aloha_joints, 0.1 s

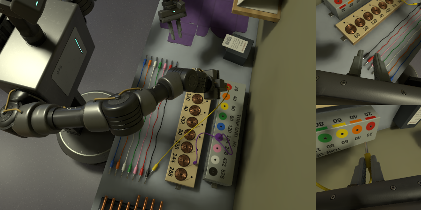R joints 112 -7 -124 68 -32 -1 -14, 722 104 211, 59 40 -70, -27 92 29, 12. L joints 109 75 -98 128 -52 9 95, 478 302 210, 39 -55 -74, -82 -57 0, 22. Torso joints 670. Base. Camera 571 -389 1138, -9 35 -93, 97 26 0
[1.904, 1.304, -1.708, 2.227, -0.915, 0.165, 1.655, 0.20, 1.958, -0.115, -2.158, 1.185, -0.552, -0.010, -0.251, 0.11, 0.670, 0.000, 0.000, 0.000]

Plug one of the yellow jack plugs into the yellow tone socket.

[1.905, 1.302, -1.707, 2.226, -0.916, 0.166, 1.656, 0.20, 1.936, -0.099, -2.186, 1.137, -0.520, -0.013, -0.530, 0.00, 0.669, 0.000, 0.000, 0.000]
